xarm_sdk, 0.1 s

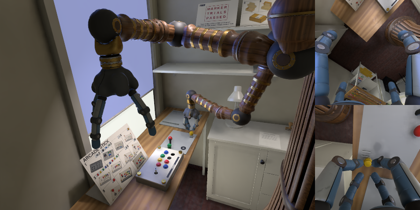R 589 -401 940, 0 1 -100, 82 -57 -1, 37, tips 0 -28 179, 28 0 179, 0 28 179, -28 0 179. L 526 486 1450, 0 0 -100, 0 -100 0, 195, tips 0 110 179, 110 0 179, 0 -110 179, -110 0 179. Base. Camera 173 873 1722, 45 -80 -39, -88 -46 -7
right.set_servo_cartesian([588.5, -401.0, 940.5, -179.7, -0.2, 55.1])
right.set_gripper_position(160)
right.move_thumb(0.0, -28.3, 178.7)
right.move_index(28.1, 0.1, 178.6)
right.move_middle(-0.1, 28.2, 179.2)
right.move_ring(-28.3, 0.2, 178.7)
left.set_servo_cartesian([526.3, 485.9, 1449.8, -180.0, 0.1, 0.0])
left.set_gripper_position(850)
left.move_thumb(0.0, 109.8, 178.8)
left.move_index(109.9, 0.0, 178.8)
left.move_middle(0.0, -109.9, 178.8)
left.move_ring(-109.9, 0.0, 178.8)
base.move(0.0, 0.0, 0.0)

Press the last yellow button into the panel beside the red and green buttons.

right.set_servo_cartesian([589.1, -407.6, 921.5, -180.1, 0.1, 55.0])
right.set_gripper_position(158)
right.move_thumb(0.0, -27.5, 178.7)
right.move_index(27.4, 0.0, 178.6)
right.move_middle(-0.2, 28.0, 179.2)
right.move_ring(-28.4, 0.3, 178.7)
left.set_servo_cartesian([526.2, 485.8, 1449.8, -179.9, 0.1, 0.0])
base.move(0.1, 0.0, 0.0)
